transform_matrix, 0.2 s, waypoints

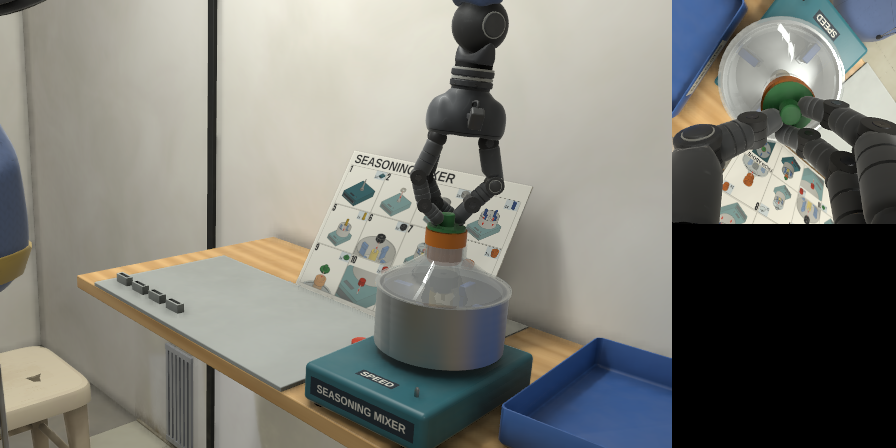R 687 -427 280, -6 5 -100, -40 92 6, 2, tips 0 -13 174, 15 22 177, -15 2 175. Base. Camera -327 -744 523, 87 43 -25, 46 -89 5
matrix: -0.916 -0.397 -0.055 0.687 -0.400 0.915 0.045 -0.427 0.032 0.063 -0.997 0.280; gripper: 0.002; thumb: 0.000 -0.013 0.174; index: 0.015 0.022 0.177; middle: -0.015 0.002 0.175
base: 0.000 0.000 0.000

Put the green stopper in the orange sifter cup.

matrix: -0.916 -0.398 -0.056 0.685 -0.400 0.915 0.045 -0.427 0.033 0.064 -0.997 0.264; gripper: 0.000; thumb: 0.000 -0.006 0.172; index: 0.015 0.011 0.175; middle: -0.015 0.002 0.174
